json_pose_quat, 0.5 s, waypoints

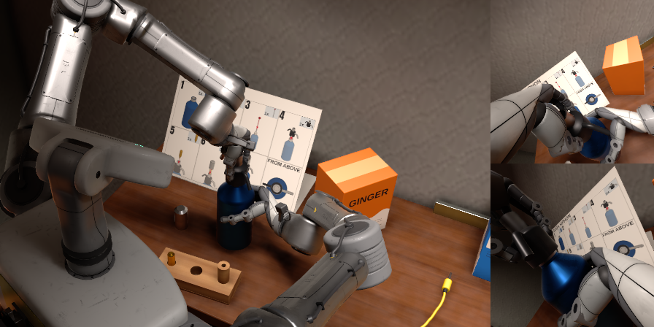R 573 270 125, -58 78 -26, 80 60 1, 77, tips 10 -1 133, 25 94 136, 8 92 137, -10 96 132. L 580 254 244, 0 0 -100, -90 -43 0, 44, tips 14 -21 134, 26 -81 135, 7 -81 135, -11 -47 60. Base. Camera -215 -567 1212, 54 54 -64, 72 -69 3
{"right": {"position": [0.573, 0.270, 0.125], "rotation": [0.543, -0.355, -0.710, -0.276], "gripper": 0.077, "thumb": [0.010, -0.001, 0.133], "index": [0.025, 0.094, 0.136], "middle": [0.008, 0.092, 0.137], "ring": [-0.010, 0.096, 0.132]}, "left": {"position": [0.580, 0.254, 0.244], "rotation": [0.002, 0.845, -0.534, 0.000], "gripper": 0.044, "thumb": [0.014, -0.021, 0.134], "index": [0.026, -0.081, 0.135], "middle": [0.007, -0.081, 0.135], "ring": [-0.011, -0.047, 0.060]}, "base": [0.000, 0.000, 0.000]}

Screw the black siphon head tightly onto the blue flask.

{"right": {"position": [0.573, 0.270, 0.126], "rotation": [0.541, -0.355, -0.712, -0.273], "gripper": 0.062, "thumb": [0.001, 0.030, 0.131], "index": [0.024, 0.075, 0.136], "middle": [0.007, 0.066, 0.131], "ring": [-0.009, 0.091, 0.132]}, "left": {"position": [0.580, 0.257, 0.244], "rotation": [0.003, 0.577, -0.817, 0.004], "gripper": 0.029, "thumb": [0.015, -0.051, 0.126], "index": [0.024, -0.065, 0.131], "middle": [0.007, -0.065, 0.130], "ring": [-0.011, -0.046, 0.060]}}
